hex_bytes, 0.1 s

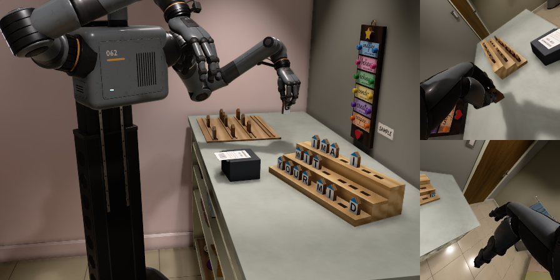R -28 158 1031, 0 100 0, 62 0 -79, 96, tips 17 -13 122, 29 106 123, 6 107 125, -18 107 121. L 300 370 1647, 1 100 -1, -44 1 90, 7, tips 17 -36 123, 25 -60 124, 6 -60 124, -14 -42 57. Base. Camera 1400, 0 30 95, 100 1 0

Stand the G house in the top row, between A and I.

8008008008008008000008008008008008008008008008008008008007FF7F68017FB80080DFFF80080080080080C7FC8008008008008008008977FD773
